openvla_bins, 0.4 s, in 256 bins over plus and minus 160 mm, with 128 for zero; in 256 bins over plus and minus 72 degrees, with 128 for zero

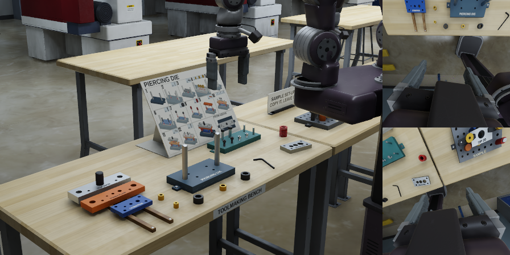R 525 -241 2016, 0 94 33, 81 -19 55, 94. L 98 -122 1390, 0 95 33, 81 -19 55, 94. Base. Camera 736, 0 -94 -33

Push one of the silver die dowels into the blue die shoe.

126 128 127 128 128 128 255 125 130 127 128 128 128 255 130 191 135
